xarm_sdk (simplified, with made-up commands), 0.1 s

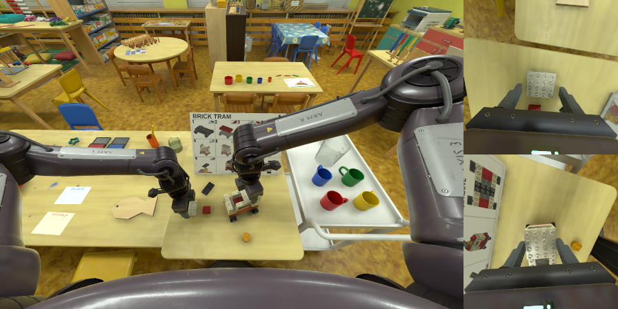R 397 -72 125, 4 -10 -99, -94 -33 0, 63. L 384 178 36, 0 0 -100, 100 4 0, 76. Base. Head -1 50. Camera 132 0 668, 64 -1 -77, -1 -100 0
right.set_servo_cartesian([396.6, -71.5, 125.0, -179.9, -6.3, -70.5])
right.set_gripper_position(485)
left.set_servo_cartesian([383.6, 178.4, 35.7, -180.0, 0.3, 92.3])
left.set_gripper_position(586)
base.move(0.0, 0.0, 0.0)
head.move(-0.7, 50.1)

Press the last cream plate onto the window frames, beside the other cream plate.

right.set_servo_cartesian([396.2, -70.9, 117.7, -179.9, -6.3, -70.5])
right.set_gripper_position(411)
left.set_servo_cartesian([383.1, 177.9, 20.1, -179.9, 0.2, 92.3])
